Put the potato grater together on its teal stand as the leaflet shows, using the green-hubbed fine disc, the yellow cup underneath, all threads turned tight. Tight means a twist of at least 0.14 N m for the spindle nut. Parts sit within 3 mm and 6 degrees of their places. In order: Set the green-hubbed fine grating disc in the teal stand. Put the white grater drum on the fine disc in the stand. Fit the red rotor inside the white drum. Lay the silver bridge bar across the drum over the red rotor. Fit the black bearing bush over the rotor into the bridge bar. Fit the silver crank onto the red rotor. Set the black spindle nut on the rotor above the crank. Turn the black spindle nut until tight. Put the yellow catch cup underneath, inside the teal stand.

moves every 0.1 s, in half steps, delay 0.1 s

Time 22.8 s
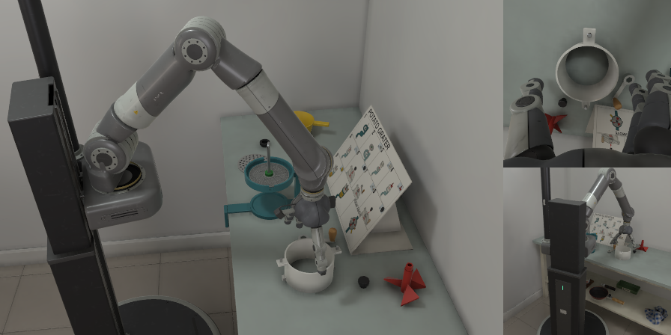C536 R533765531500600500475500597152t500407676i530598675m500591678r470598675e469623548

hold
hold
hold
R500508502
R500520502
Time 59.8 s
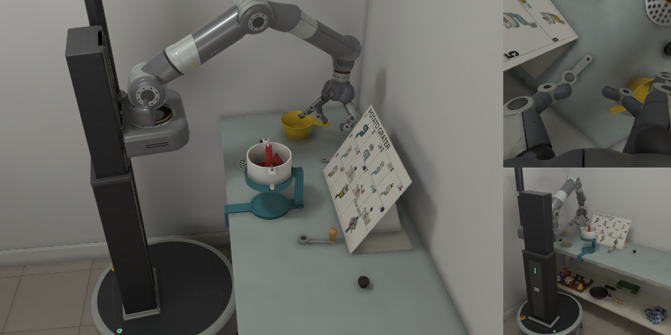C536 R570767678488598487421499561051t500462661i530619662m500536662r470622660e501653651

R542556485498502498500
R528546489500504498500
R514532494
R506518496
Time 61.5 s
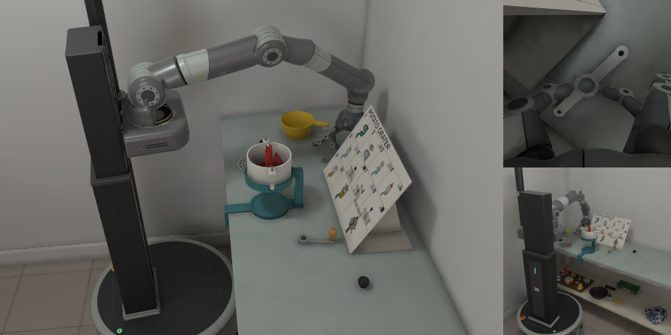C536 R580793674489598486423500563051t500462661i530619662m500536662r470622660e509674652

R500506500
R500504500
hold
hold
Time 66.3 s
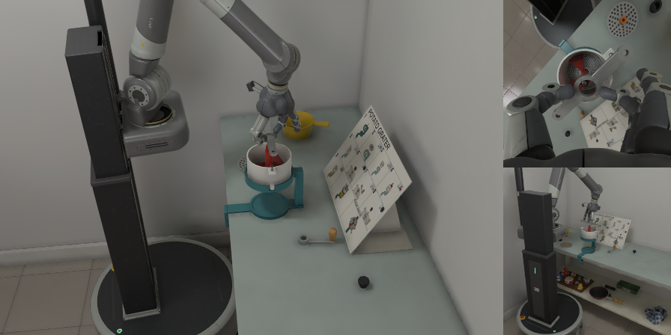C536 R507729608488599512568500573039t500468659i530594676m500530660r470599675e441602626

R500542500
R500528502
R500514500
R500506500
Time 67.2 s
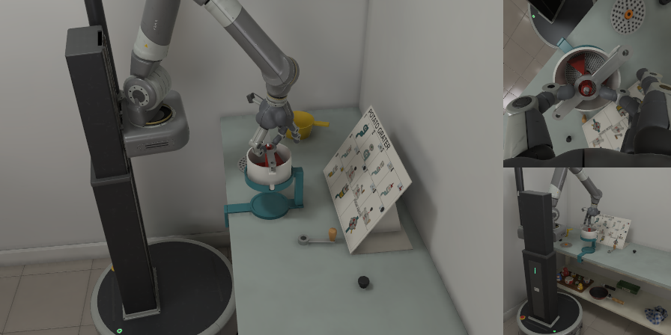C536 R507737608488599511568500574039t500468659i530594676m500530660r470599675e446603625

R500510500
R500512500
R500512500
R500514500
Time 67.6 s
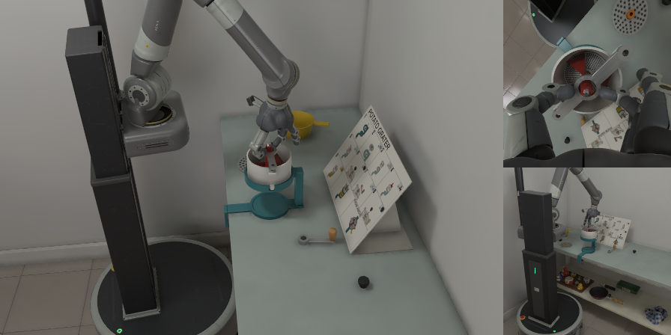C536 R507739608487599511567500574039t500468659i530594676m500530660r470599675e448604624

R498512500
R500508500
R500504500
R500502500
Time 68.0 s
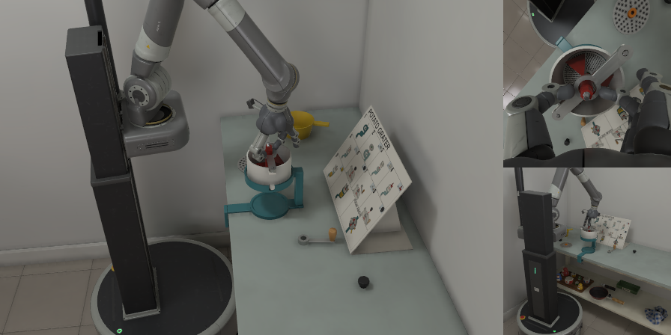C536 R507741608488599511567500574039t500468659i530594676m500530660r470599675e449604624

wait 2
Rt500506498m500492498
Rt500501500m500499500
Rt500498500m500501500
Rt500497500m500503500
Rt500495500m500505501
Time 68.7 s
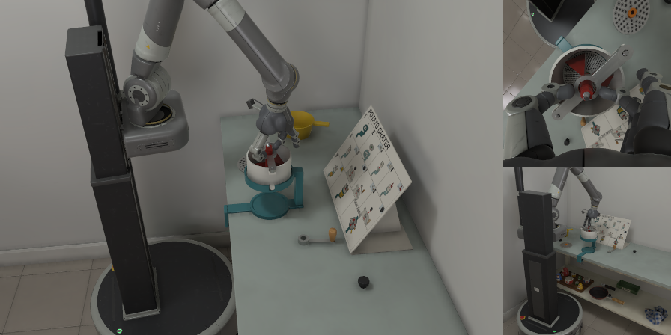C536 R507741608488599511567500574040t500467659i530594676m500531660r470599675e449604624

Rt500494502i500509496m500505502r500507496
Rt500496502i500516491r500514491
R500496500i500517491r500515490
R500486500i500516490r500515490
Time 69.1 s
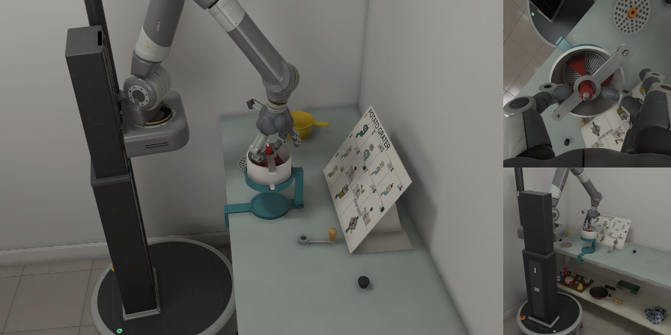C536 R507741608488599511567500574050t500462660i530605671m500536662r470607670e449604624

R498474502i500513491r500513490
R494462510i500512491r500510492
R489456524
R477470555500498500500i500505496r500505496
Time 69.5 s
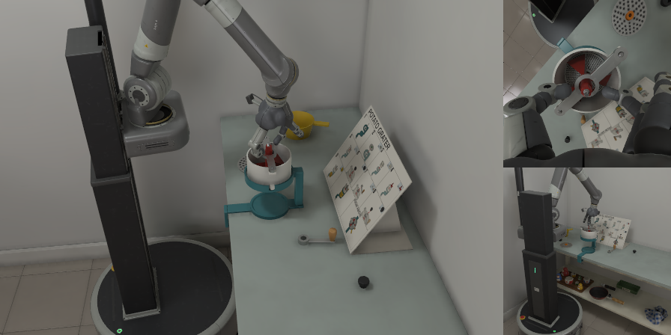C536 R506735610488599511567500574051t500462661i530622660m500536662r470621661e442602627

R468488581500494500500
R471506599498488500500
R479522607498482498500
R487534606498478496500
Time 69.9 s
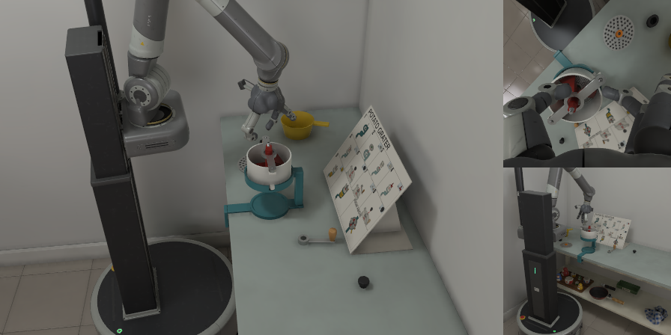C536 R500733629488599509562501579051t500462661i530624657m500536662r470624657e435600632

R493540604498476494500
R499544602498474492500
R503550598498472492500
R507554596498472492500
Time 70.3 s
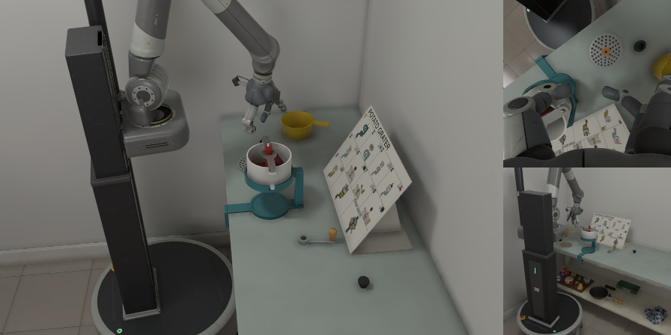C536 R499743652491600504545501589051t500462661i530624657m500536662r470625657e441601637

R509556596498472492500
R510556594500470490500
R512558594500468492500
R512560592500468494500
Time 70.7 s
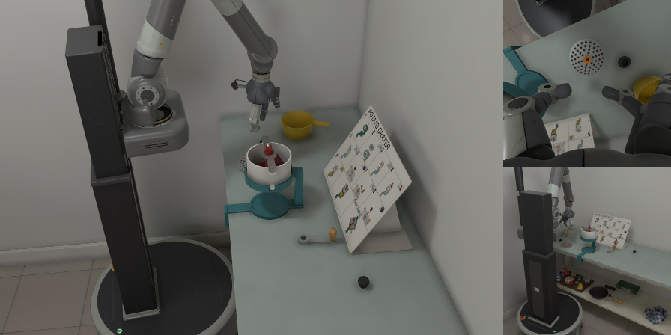C536 R501755673496600500524501597051t500462661i530624657m500536662r470625657e455607646

R514562590502468494500
R514560582502470496500
R512556572502474496500
R510552558502480498500
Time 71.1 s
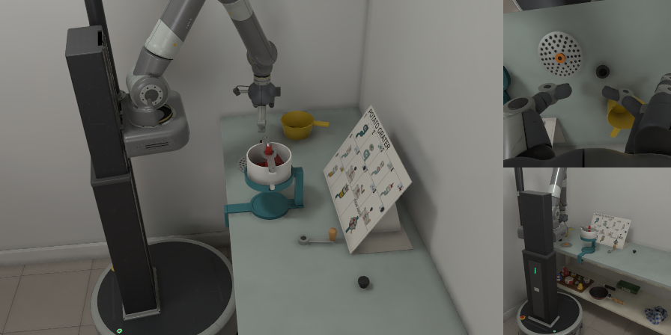C536 R503769692499600499501501600051t500462661i530624657m500536662r470625657e468617658

R507544540502486498500
R505532520
R502520506
R502510500
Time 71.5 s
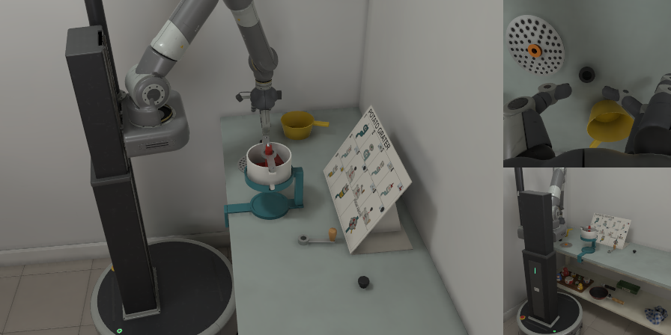C536 R504778700499600499492501600051t500462661i530624657m500536662r470625657e473623664

R502504498
hold
hold
R500500500
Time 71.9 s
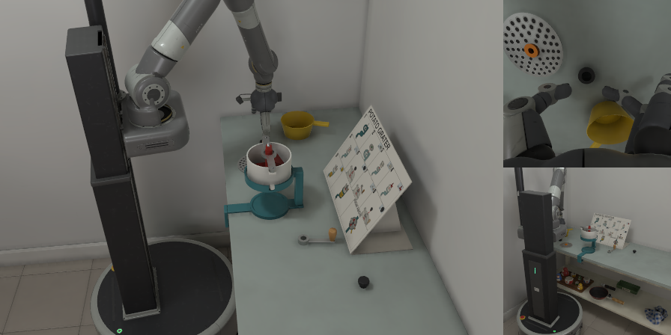C536 R505779699500600500492500600051t500462661i530624657m500536662r470625657e473623664

hold
R500502500t500503497m500498498
R500508500t500504498i500499501m500494498r500498502
R500518500t500502498i500500499m500498498r500500499
R500534500500498500500t500503499i500499501m500494498r500498501
R500544500t500500499i500501499m500501499r500501499
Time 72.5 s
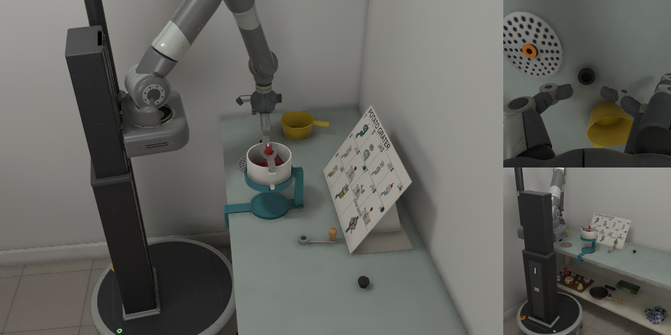C536 R505782699500600500492500600045t500464658i530623659m500532660r470623658e476626666

R500544498i500504496m500502500r500505496
R500536498i500503497r500505496
R498524500
R498516500i500504497
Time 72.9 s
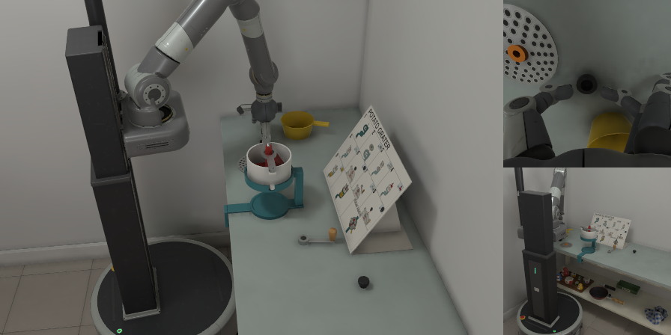C536 R505791699500600500491500600045t500465658i530622659m500533660r470625657e480631670

R500508500
Ri500502498
Rr500502498
R500500500
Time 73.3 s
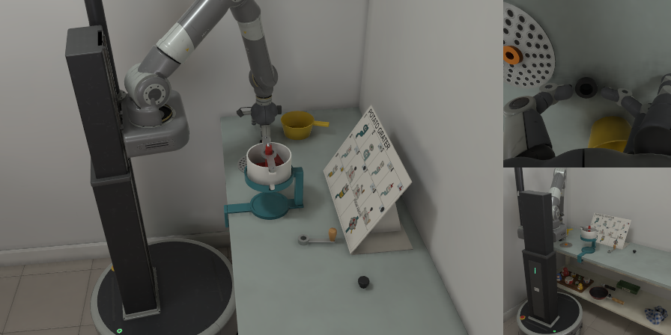C536 R505792699500600500491500600046t500465658i530625657m500534660r470623659e480632671

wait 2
Rt500503500m500495500r500502498
hold
Rt500505500m500495500
Rt500506500m500495500
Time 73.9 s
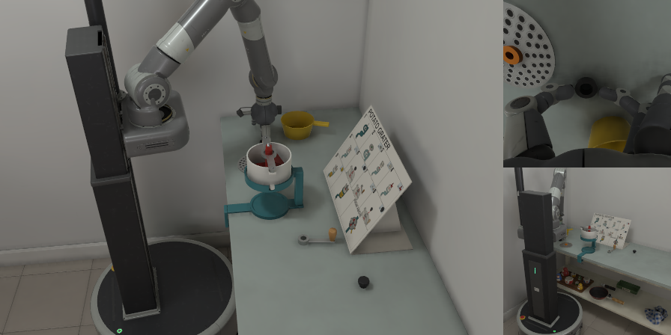C536 R505793699500600500491500600039t500467658i530625657m500529660r470622659e480632671

Rm500495500
Rt500504500m500495500
Rt500503500m500495500
Rt500501499i500498501m500496498r500501499
Rt500504497i500493506m500491496r500498502
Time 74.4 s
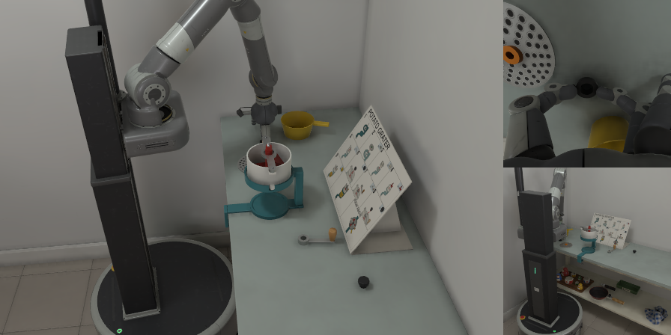C536 R505792700500600500491500600031t500471658i530624657m500526660r470622659e480632671

Rt500507496i500493506m500487494r500494505
Ri500492506r500492507
Rt500509496i500492506m500486494r500491507
Ri500492506r500493505
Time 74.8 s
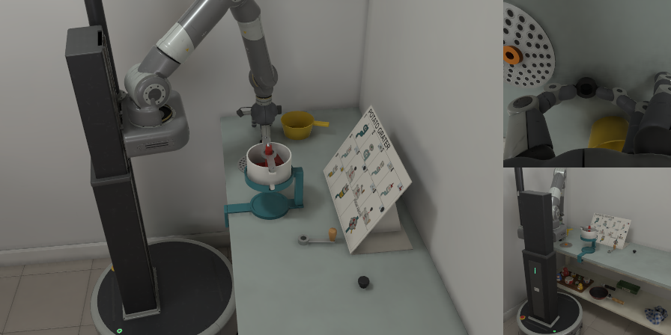C536 R505792699500600500491500600031t500470658i530615665m500525660r470614666e480632671

Ri500492505r500495503
Ri500492505r500497502
R500496500t500514494i500492505m500479490r500497502
R500486500t500518491i500492505m500473485r500495503
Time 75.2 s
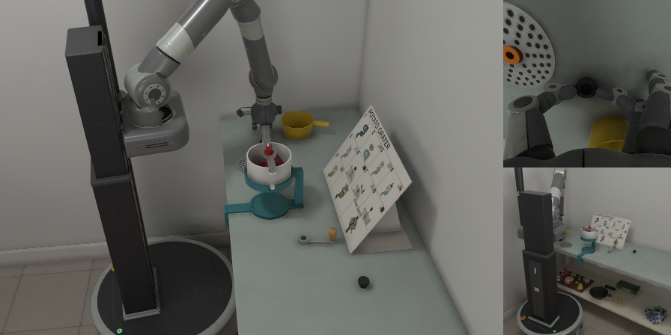C536 R505792699500600500491500600031t500470658i530606671m500525660r470609670e480632671

R500466494502502500500t500519491i500492504m500472485r500497502
R500446486502504500500t500520490m500471484r500497501
R499430470500508500500i500496502r500497501
R503420450500516500500i500496502
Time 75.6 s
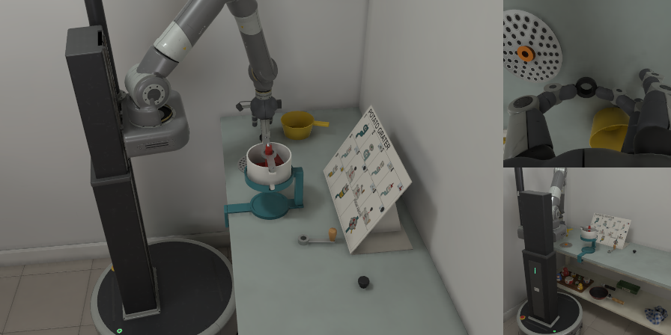C536 R505781696500600500495500600031t500471659i530598675m500525660r470604672e474623663

R502418434500522502500r500495503
R502420424500522502500r500494503
R500422424498524502500
R500422422498524502500
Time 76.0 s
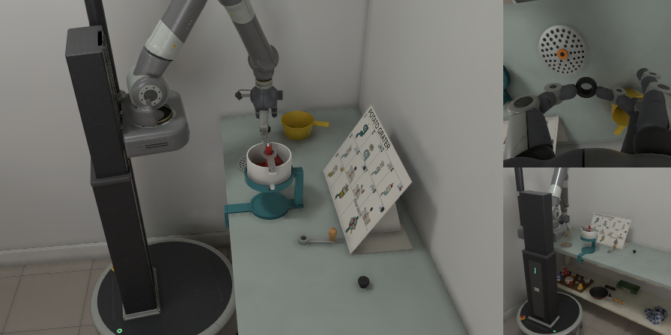C536 R505763680500600501512499599031t500471659i530595676m500525660r470598675e462610648

R502424420500524502500r500497501
R504426418500524500500
R504430416498524500500
R502430416498524502500
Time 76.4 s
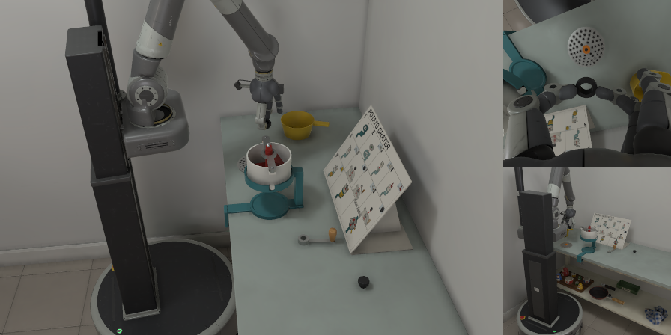C536 R506746662501600501530499595031t500471659i530595676m500525660r470595676e444602639

R502434412498524502500
R504438408498524502500
R506444406500524502500
R505448402500524502500
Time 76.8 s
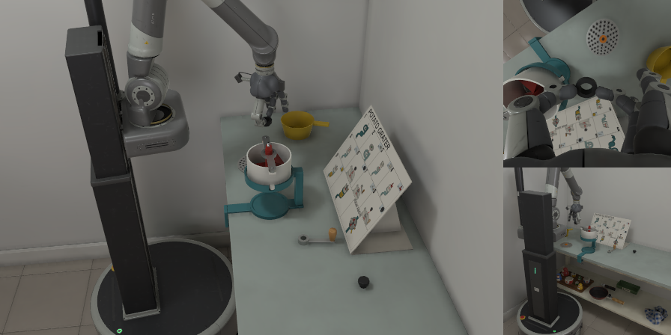C536 R506732642501600501547499588031t500471659i530595676m500525660r470595676e431599635

R503456398498522502500
R503466398498520500500
R503478404498516500500
R504490414498514500500
